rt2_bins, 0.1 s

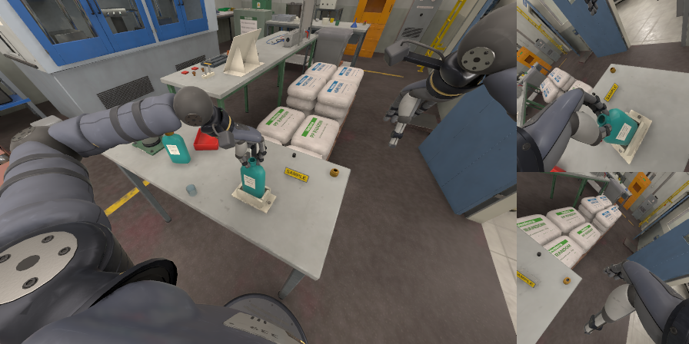R 586 -122 1155, 0 0 -100, 100 0 0, 96, tips 15 -12 123, 21 106 124, 4 106 125, -13 107 122, -28 104 102. L 443 193 1044, 1 -5 -100, -82 57 -3, 15, tips 16 -33 123, 23 -63 125, 7 -65 125, -10 -42 56, -22 -42 51. Camera 122 32 1398, 61 27 -74, 40 -92 0

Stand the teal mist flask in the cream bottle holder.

0 128 128 128 128 128 128 0 128 128 128 128 128 128 128 128 128 128 128 128 128 128 128 128 128 123 128 128 128 252 128 128 128 128 128 128 128 128 128 128 128 128 128 128 128
